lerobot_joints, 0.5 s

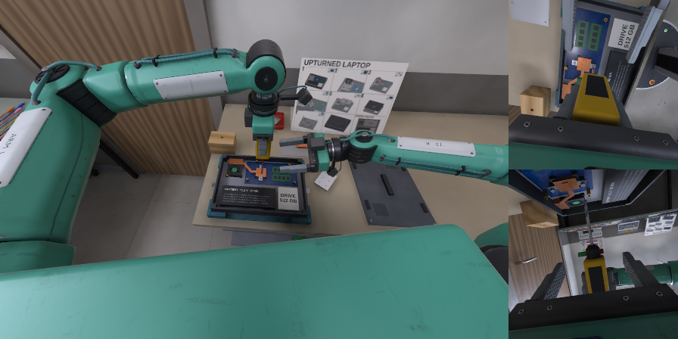R joints 79 73 -101 130 -21 20 -92, 442 -132 171, 17 95 -26, -99 17 -1, 90. L joints 93 11 -83 106 95 -96 -4, 454 -68 212, 0 -2 -100, -99 16 0, 42. Torso joints 602. Base. Camera 126 -9 573, 56 -6 -82, -10 -99 0
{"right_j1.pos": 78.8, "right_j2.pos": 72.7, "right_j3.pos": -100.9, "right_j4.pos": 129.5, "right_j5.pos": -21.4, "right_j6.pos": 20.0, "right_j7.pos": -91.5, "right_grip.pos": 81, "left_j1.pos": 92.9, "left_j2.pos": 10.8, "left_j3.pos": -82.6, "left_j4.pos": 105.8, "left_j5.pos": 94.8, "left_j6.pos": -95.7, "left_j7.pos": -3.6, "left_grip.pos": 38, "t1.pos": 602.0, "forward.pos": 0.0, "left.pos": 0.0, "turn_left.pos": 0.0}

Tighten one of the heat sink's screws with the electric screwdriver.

{"right_j1.pos": 79.1, "right_j2.pos": 72.4, "right_j3.pos": -101.0, "right_j4.pos": 129.7, "right_j5.pos": -21.7, "right_j6.pos": 19.7, "right_j7.pos": -91.1, "right_grip.pos": 81, "left_j1.pos": 92.9, "left_j2.pos": 11.2, "left_j3.pos": -82.4, "left_j4.pos": 106.2, "left_j5.pos": 94.9, "left_j6.pos": -95.9, "left_j7.pos": -3.7, "left_grip.pos": 29, "t1.pos": 602.1, "forward.pos": 0.0, "left.pos": 0.0, "turn_left.pos": 0.0}
